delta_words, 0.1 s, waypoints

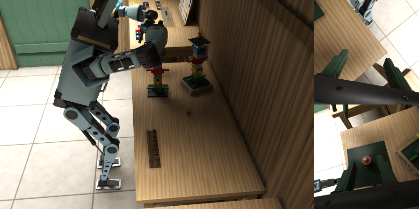R -8 844 1692, 0 75 66, 100 1 -1, 42. L -111 995 2021, -31 90 -31, -70 1 72, 72. Base. Camera 1968, -1 61 79, 100 1 0

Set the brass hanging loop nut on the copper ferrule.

R right 10 up 20 near 30 tipaway 0 open 6 L down 1 away 1 tipaway 0 B500500500
